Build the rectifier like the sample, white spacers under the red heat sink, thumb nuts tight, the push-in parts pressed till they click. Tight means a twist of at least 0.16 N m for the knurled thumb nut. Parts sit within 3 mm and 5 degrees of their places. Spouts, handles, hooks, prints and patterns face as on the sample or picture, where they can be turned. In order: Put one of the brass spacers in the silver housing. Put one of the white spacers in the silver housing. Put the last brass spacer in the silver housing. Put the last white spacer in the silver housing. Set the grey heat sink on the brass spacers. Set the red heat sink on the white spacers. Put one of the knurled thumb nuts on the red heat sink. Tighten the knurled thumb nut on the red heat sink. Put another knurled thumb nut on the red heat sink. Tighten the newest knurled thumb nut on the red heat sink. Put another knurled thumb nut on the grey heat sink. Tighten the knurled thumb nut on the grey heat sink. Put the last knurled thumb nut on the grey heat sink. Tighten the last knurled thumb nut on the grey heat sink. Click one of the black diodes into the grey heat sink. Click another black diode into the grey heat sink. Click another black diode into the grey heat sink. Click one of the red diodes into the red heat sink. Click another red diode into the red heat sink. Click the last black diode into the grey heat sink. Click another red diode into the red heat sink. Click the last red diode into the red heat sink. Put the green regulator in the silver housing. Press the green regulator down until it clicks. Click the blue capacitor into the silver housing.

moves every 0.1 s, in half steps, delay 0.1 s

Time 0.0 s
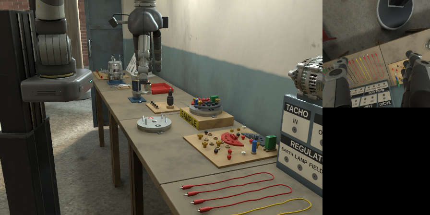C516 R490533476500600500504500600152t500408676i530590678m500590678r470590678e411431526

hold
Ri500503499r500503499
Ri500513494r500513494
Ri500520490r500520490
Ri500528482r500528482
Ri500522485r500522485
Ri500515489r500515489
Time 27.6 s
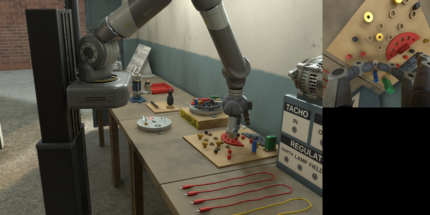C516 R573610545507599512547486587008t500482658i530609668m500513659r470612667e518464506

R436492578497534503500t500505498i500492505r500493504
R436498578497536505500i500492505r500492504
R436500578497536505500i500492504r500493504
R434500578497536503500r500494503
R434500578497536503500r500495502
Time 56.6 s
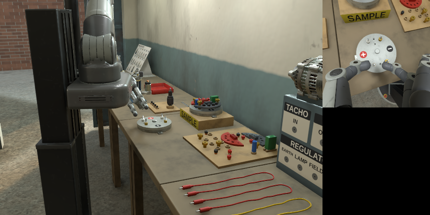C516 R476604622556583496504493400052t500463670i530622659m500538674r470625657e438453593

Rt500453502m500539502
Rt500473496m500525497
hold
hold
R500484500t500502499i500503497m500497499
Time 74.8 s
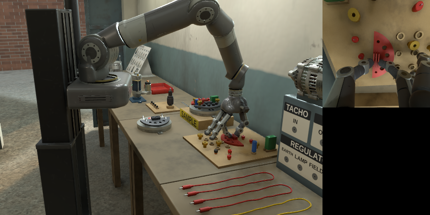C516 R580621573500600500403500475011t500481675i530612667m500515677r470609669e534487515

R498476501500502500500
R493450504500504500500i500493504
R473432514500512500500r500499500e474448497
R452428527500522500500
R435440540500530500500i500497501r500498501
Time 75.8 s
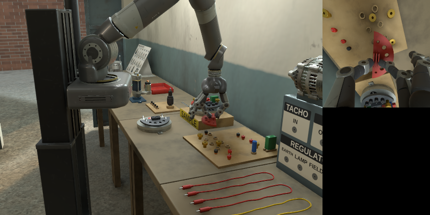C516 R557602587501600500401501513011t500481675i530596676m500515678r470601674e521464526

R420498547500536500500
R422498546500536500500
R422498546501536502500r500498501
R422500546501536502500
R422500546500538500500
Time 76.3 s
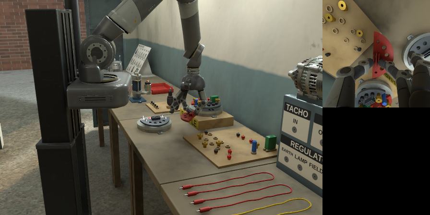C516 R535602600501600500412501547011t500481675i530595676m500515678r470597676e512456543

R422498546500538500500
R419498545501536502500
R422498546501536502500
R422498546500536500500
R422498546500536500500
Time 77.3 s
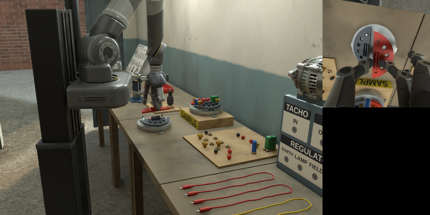C516 R492603625500600499462501592011t500481675i530595676m500515678r470596676e488450573

R497508503
hold
hold
hold
R499502498502500499500
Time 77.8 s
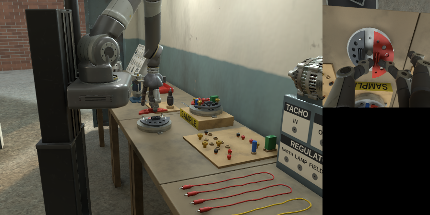C516 R490606627500600500466500594011t500481675i530595676m500515678r470596676e487452576

R499504498504500501500
R500504500
R500506500
R500510500
R500510500
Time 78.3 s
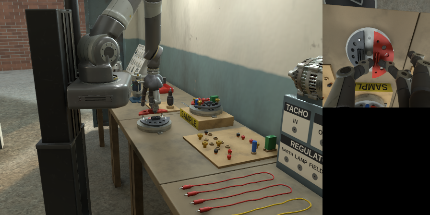C516 R490607627499600501466498594011t500481675i530595676m500515678r470596676e488452576

R499510498
R499510498
R500512500
R500512500
R500512500
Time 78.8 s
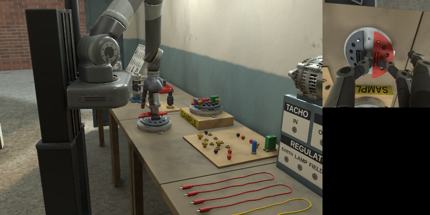C516 R490610627499600501466498594011t500481675i530595676m500515678r470596676e488454579

R500510500502500499500
R500506500
hold
hold
hold
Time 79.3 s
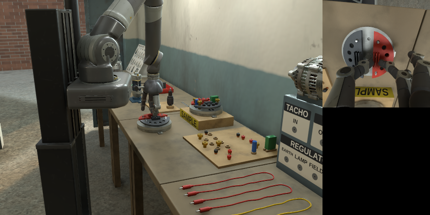C516 R490613627500600502466498594011t500481675i530595676m500515678r470596676e488456581

R500500500t500509497m500487495
Rt500499500m500499500
Rt500498500m500501500
Rt500497500m500502500
Rt500497500m500503499
hold
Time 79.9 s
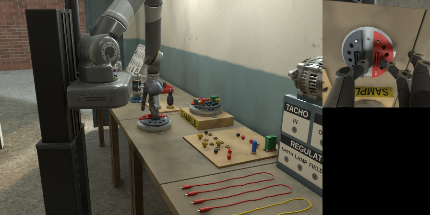C516 R490613627500600502466498594016t500479676i530595676m500518678r470596676e488456581

Rt500499500
hold
hold
hold
Rm500499500
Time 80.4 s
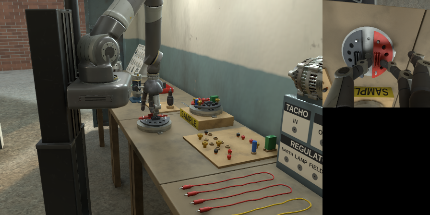C516 R490613627500600502466498594020t500477676i530595676m500520678r470596676e488456581

hold
R499486498
R499462498e503480470
R499438498i500504498m500501500r500504498e498466452
R500418500i500515492r500515491
R500416500t500499500i500517491r500520487
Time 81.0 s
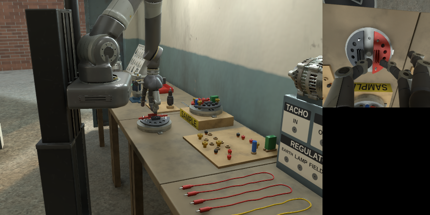C516 R490603626500600502466498594020t500477676i530596675m500520678r470598675e487448571

R500432500i500516490r500519487
R500456500i500514490r500514490
R500480500i500512491r500509493
R500492500r500506495
R500498500i500506495
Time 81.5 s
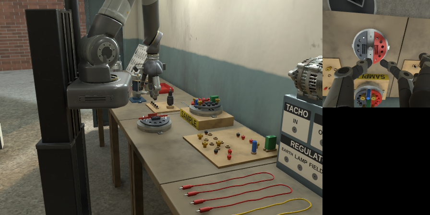C516 R490589626500600502466498594021t500476676i530618662m500521678r470621660e483443564

hold
hold
hold
hold
R502500499500498500500
R504500499500496500500
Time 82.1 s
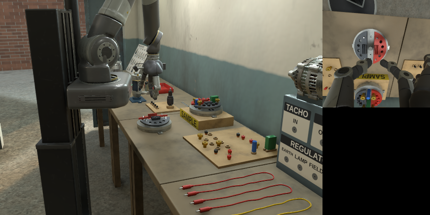C516 R490589626500600502466498594021t500476676i530624657m500521678r470624657e484443564

R508502498499494498500
R512502498501490496500
R516502497503488495500
R519502494503486495500
R524502495501482496500
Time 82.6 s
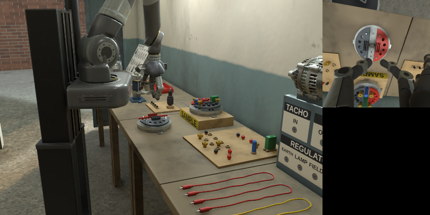C516 R493590626502600503458498591021t500476676i530624657m500521678r470624657e484443563

R525502494500480494500
R527504494502478493500
R531504493502474491500
R533502492502472491500e499498496
R535502492502470491500e497496497
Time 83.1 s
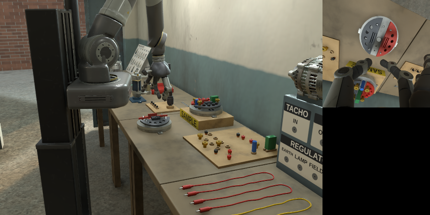C516 R501591624508600505438501579021t500476676i530624657m500521678r470624657e486443562

R536504489501466489500
R538504489500464487500
R538504489498462488500
R540502488498460488500
R540502486498458488500e502498491
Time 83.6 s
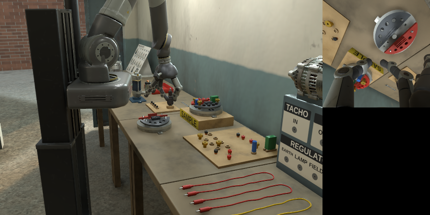C516 R513592621516598510413509549021t500476676i530624657m500521678r470624657e488443559

R539502484498456486500e498498494
R537502485498452486500e502498493
R539502482496450487500e503498491
R537502483494450485500
R534502481494448485500
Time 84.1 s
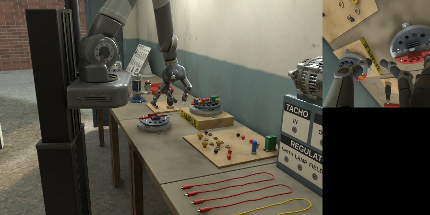C516 R524593617523596515403522504021t500476676i530624657m500521678r470624657e489443557

R532504480494446485500
R529504479492444486500e502498491
R527504477492442486500e500498492
R524502476492442486500e503498489
R522502475490440486500e504498486
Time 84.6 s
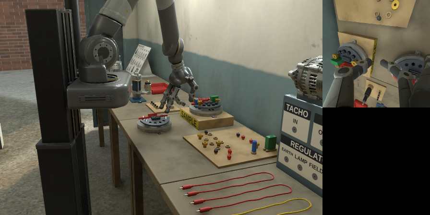C516 R531594612525594521417532455021t500476676i530624657m500521678r470624657e491443554

R519504473490438486500e504498486
R515504475489438484500
R515502475489436484500
R513500475489434484500
R514500477489434484500
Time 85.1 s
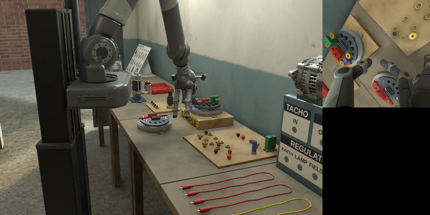C516 R536595605524593526464534413021t500476676i530624657m500521678r470624657e492442550

R515498479489434484500
R515494481489434483500
R514492483488432481500
R513494481488430481500
R513496481489430483500e504500486
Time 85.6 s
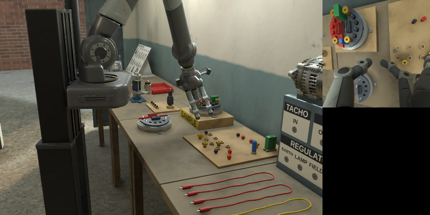C516 R540593599522593531531523408021t500476676i530624657m500521678r470624657e493442546

R511496482489432483500e502498491
R507498481488432481500e503498491
R506498479486430481500e503500491
R506500477487430483500e503502491
R503502476487432485500
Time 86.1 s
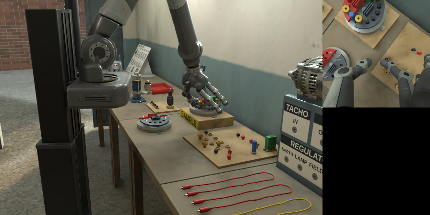C516 R542593594516593532586503448021t500476676i530624657m500521678r470624657e494442542

R503502474487434485500
R504502472487434485500
R502502470488436487500
R501502468486438488500
R502502466486440488500e498500501
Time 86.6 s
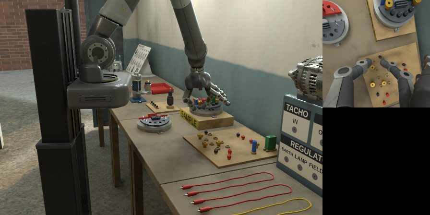C516 R543593585509595528597485518021t500476676i530624657m500521678r470624657e495442538

R502502466488442489500e499500498
R502504464489442491500
R503504461487444491500
R502502464488448493500
R502502464488450493500
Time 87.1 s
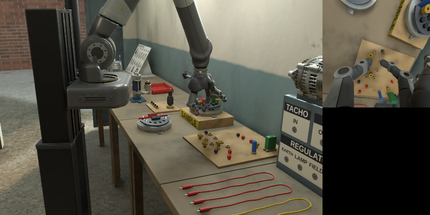C516 R543594576505597522575482564021t500476676i530624657m500521678r470624657e496442536

R504502463488452495500
R504502463488454495500
R504500465488458495500
R504500465491460497500e499500502
R505500467491462498500e501500502
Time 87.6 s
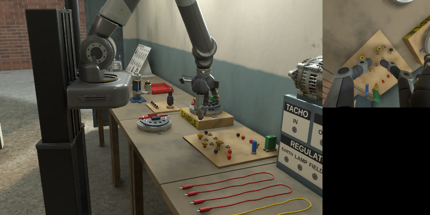C516 R544595565502599512534488593021t500476676i530624657m500521678r470624657e496442534

R503500470491466498500
R504500472491468498500
R503500474491472498500
R503500476492476500500
R504498478494478500500
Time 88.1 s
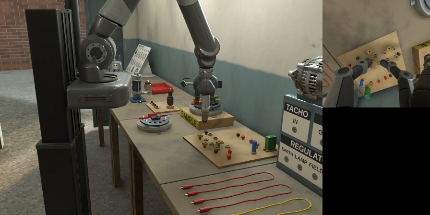C516 R545595557501600505506495600021t500476676i530624657m500521678r470624657e496442533

R503498480494480500500
R501500483494484500500
R502500487496486499500
R503500489498490501500
R502498491498494501500
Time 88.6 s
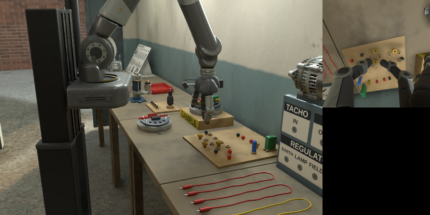C516 R546595552500600501489499599021t500476676i530624657m500521678r470624657e496442533

R501498496498496501500
R500500500
hold
hold
hold
R500506500t500496500m500504500
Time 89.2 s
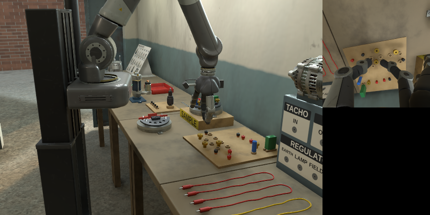C516 R546594552500600500487500599021t500476676i530624657m500521678r470624657e497442533

R500520500m500505500
R501552502t500496500
R500578500
R500574500501500498500
R500552500501500498500
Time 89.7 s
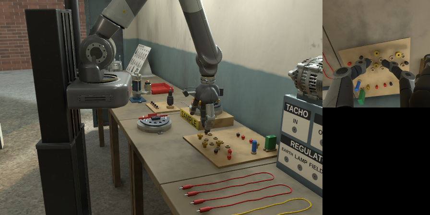C516 R546605552499600500487500599030t500472676i530624657m500526678r470624657e505448535

R498528499
R498512501
R500504500
hold
hold
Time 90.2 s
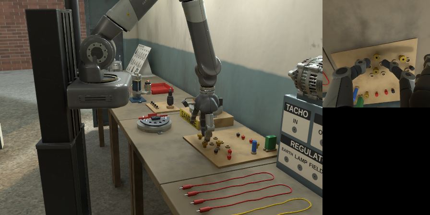C516 R546613552500600500487500599031t500472676i530624657m500526678r470624657e510453536

hold
R499512502
R497524503
R499528502
R499528502
R498522501
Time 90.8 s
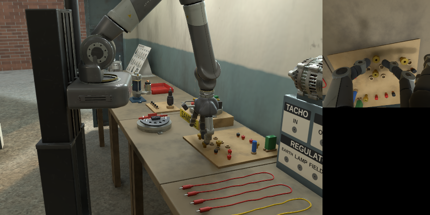C516 R546617552500600500487500599031t500472676i530624657m500526678r470624657e513456538

R500516500t500504500m500496500
R500510500t500505500
Rt500505500m500496500
R500502500t500505500m500496500
Rt500505500m500496500
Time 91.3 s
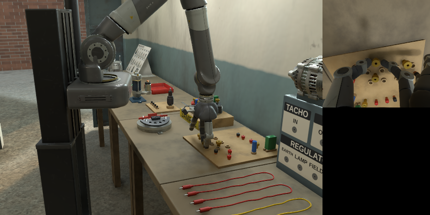C516 R546622552500600500487500599023t500476676i530624657m500522678r470624657e516459539

Rt500501500m500499500
Rt500503499i500499502m500495498r500499501
R500496500t500506497i500495504m500489496r500494505
R499478502t500509496i500493506m500485494r500493506
R495454506500498500500i500492506m500486495r500492506
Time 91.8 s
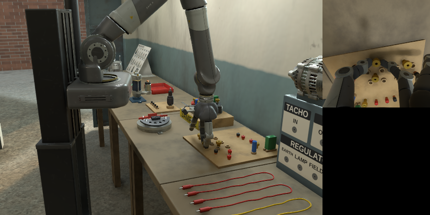C516 R546621552500600500487500599020t500478676i530623658m500521678r470623658e516459539

R484438524500490500500t500509497i500492506m500486495r500492506
R472434546500482500500i500492506r500492506
R463444565498476501500i500492505r500492505
R455460578499470502500i500492505r500492505
R452478585501468502500i500492505r500492505
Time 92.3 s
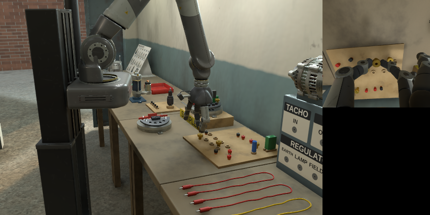C516 R539605564501600500472500596018t500479675i530610668m500520677r470609669e501446542

R451492588500466500500i500492505r500492505
R449498588500466500500i500492505r500492505
R447500589501466502500i500491504r500493504
R449500588501466502500e483504549
R450500586500468500500
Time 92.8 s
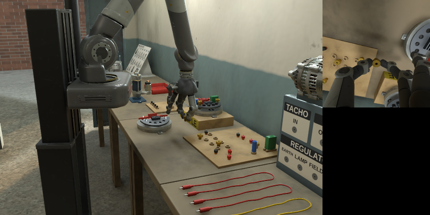C516 R526603586500600500445500583018t500479675i530599674m500520677r470599675e497446552

R449500588502468499500
R449500588502466501500
R449500586501466502500
R449500588500466500500
R449502588502466499500
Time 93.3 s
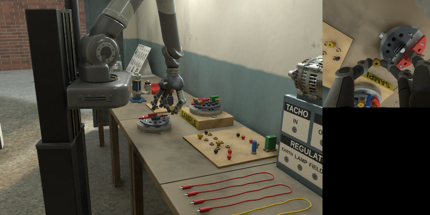C516 R512603611500600500421500561018t500479675i530595676m500520677r470597676e493449565

R451504581502470499500
R464510561502478499500
R478514540500484500500
R489514518501492502500
R497508505
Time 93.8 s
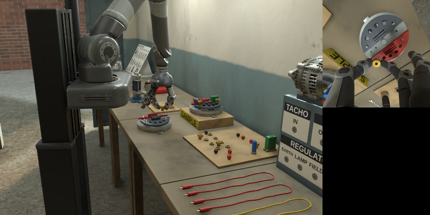C516 R500606630500600500408500539018t500479675i530595676m500520677r470597676e490454577

hold
hold
hold
R501504498
R501508498
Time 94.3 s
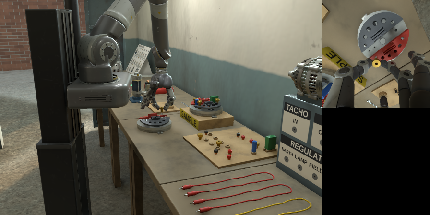C516 R500607631500600500408500538018t500479675i530595676m500520677r470597676e491455577

R500510500
R500512500
R500512500499500498500
R500512500
R500508500
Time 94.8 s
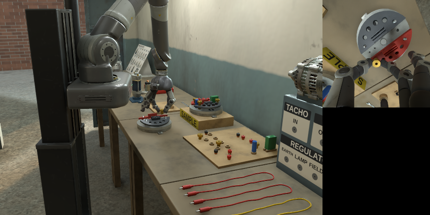C516 R500610631500600500408500538018t500479675i530595676m500520677r470597676e491457580

R501504498500506500500
R500502500500540500500
R500502500500578500500
R500500500500594500500
R500500500500596500500
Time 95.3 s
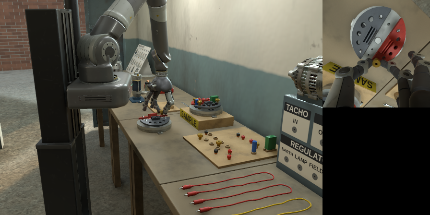C516 R500611631500600500430500572017t500479675i530595676m500519677r470597676e489457582

R500500500500594500500
R500500500500594500500e463496522
R502500499500594500500
R502500499499586498500
R502500499499554498500
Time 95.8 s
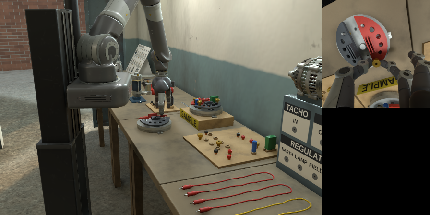C516 R500611631500600500523500597017t500479675i530595676m500519677r470597676e478456588

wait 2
Rt500507498m500490497
Rt500502499m500497499
Rt500499500m500501500
Rt500498500m500502500
Rt500497500m500503500
